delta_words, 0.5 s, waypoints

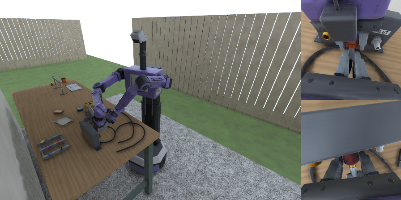R -415 739 887, -29 96 5, -69 -25 68, 41. L -382 734 921, -61 50 -62, -71 0 70, 15. Base. Camera 804, 0 46 89, 100 -1 0

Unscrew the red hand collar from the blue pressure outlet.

R left 8 down 17 away 6 tipnear 2 tipright 2 L down 2 tipaway 0 close 15 B500500500
